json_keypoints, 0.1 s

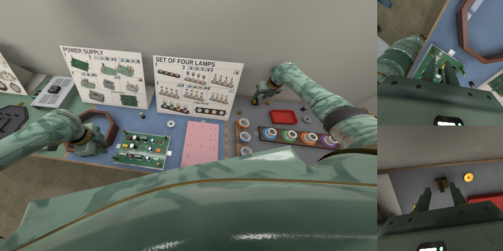R 485 -513 52, 17 -3 -98, -21 -98 -1, 46. L 328 305 111, -1 1 -100, 100 1 -1, 23. Base. Camera 101 -13 628, 44 -9 -89, -21 -98 0
{"right": {"points": [464.0, -509.6, 170.1, 491.8, -480.3, 52.4, 478.1, -545.0, 51.7]}, "left": {"points": [328.9, 303.8, 230.6, 349.3, 305.1, 110.4, 306.5, 304.8, 110.8]}, "base": [0.0, 0.0, 0.000]}

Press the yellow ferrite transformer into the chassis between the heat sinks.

{"right": {"points": [463.7, -509.2, 170.0, 491.9, -480.3, 52.3, 478.2, -545.1, 51.7]}, "left": {"points": [328.9, 303.6, 230.6, 349.3, 304.9, 110.4, 306.5, 304.6, 110.8]}, "base": [0.1, -0.1, 0.000]}
